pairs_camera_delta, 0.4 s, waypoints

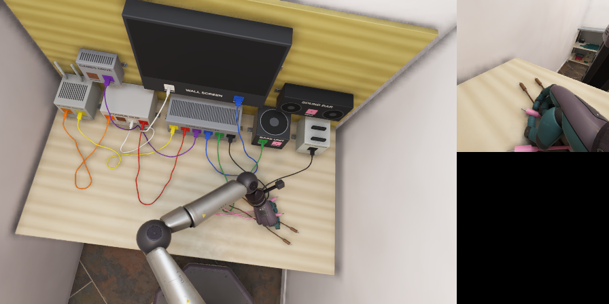R 190 246 1169, 45 19 88, 18 94 -29, 6, tips 17 32 106, 18 62 107, 7 44 74, -10 40 66, -22 39 59. Base. Camera 1158, 11 -31 -94

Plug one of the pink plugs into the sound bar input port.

position x=+0 y=+0 z=+1 rotation rx=-0.5 ry=-0.1 rz=+0.5 grip=-6 thumb thumb_x=+0 thumb_y=+5 thumb_z=+0 index index_x=+1 index_y=-7 index_z=+1 middle middle_x=+0 middle_y=+0 middle_z=+0 ring ring_x=+0 ring_y=+0 ring_z=-1 little little_x=+0 little_y=-1 little_z=+0 | base forward=+0 left=+1 turn_left=+0.0
